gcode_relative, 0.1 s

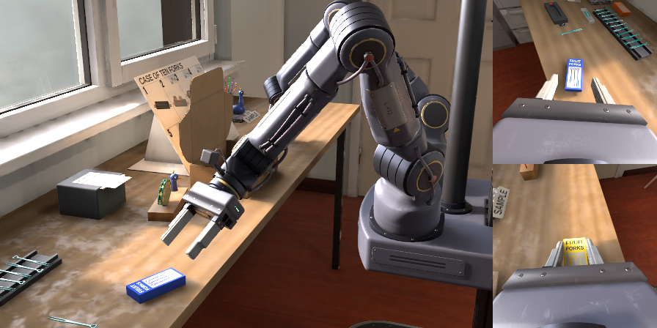R 483 -428 52, -4 -76 -65, -100 5 0, 42. L 421 521 70, 37 73 -58, 89 -45 0, 66. Base. Camera -42 1397 553, 34 -89 -32, -94 -35 -1

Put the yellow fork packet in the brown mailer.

T1 G91 G1 X2.4 Y11.4 Z13.1 A-0.1 B0.2 C3.7 S35.1
